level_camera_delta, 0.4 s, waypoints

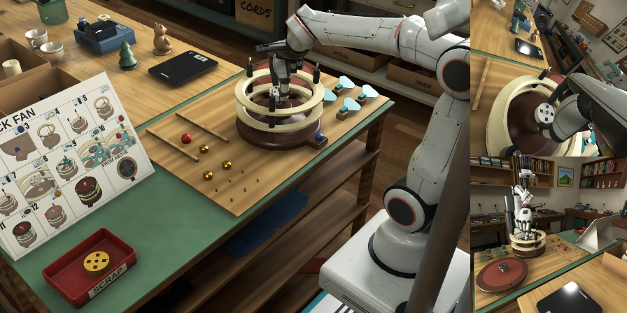R 106 744 1247, -1 100 4, -21 -4 98, 32, tips 22 29 177, 21 101 178, 9 64 89, -14 61 79, -31 59 73. Base. Camera 883, -2 62 78, 100 3 0

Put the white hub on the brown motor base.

R500510500500500500485t499510498i501491498m500500500r500500500l501500500 B500500500
